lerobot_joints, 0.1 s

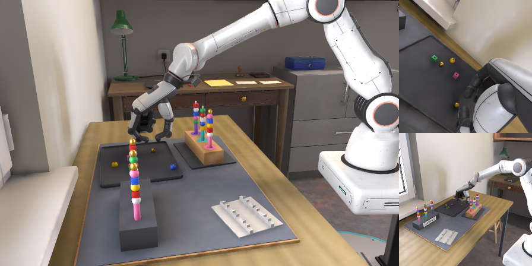R joints 9 27 90 21 38 -58, 755 -28 44, 0 0 -100, 95 30 0, 7, tips 24 46 154, 25 87 157, 9 61 105, -14 58 94, -30 56 84. Torso joints 329. Base. Camera 623 981 427, -2 -94 -33, -100 2 0
{"j1.pos": 8.9, "j2.pos": 27.1, "j3.pos": 89.9, "j4.pos": 20.5, "j5.pos": 37.9, "j6.pos": -57.7, "grip.pos": 5, "thumb_x.pos": 24.0, "thumb_y.pos": 46.2, "thumb_z.pos": 154.4, "index_x.pos": 25.5, "index_y.pos": 86.9, "index_z.pos": 156.5, "middle_x.pos": 9.2, "middle_y.pos": 61.3, "middle_z.pos": 105.2, "ring_x.pos": -14.3, "ring_y.pos": 57.5, "ring_z.pos": 93.9, "little_x.pos": -30.3, "little_y.pos": 55.5, "little_z.pos": 84.1, "t1.pos": 329.1, "forward.pos": 0.0, "left.pos": 0.0, "turn_left.pos": 0.0}

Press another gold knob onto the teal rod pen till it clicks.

{"j1.pos": 8.8, "j2.pos": 26.9, "j3.pos": 90.2, "j4.pos": 20.8, "j5.pos": 37.5, "j6.pos": -57.7, "grip.pos": 5, "thumb_x.pos": 24.1, "thumb_y.pos": 46.3, "thumb_z.pos": 154.4, "index_x.pos": 25.5, "index_y.pos": 86.0, "index_z.pos": 156.3, "middle_x.pos": 9.2, "middle_y.pos": 61.4, "middle_z.pos": 105.4, "ring_x.pos": -14.5, "ring_y.pos": 57.5, "ring_z.pos": 93.2, "little_x.pos": -30.4, "little_y.pos": 55.6, "little_z.pos": 84.0, "t1.pos": 329.1, "forward.pos": -0.1, "left.pos": 0.0, "turn_left.pos": 0.0}
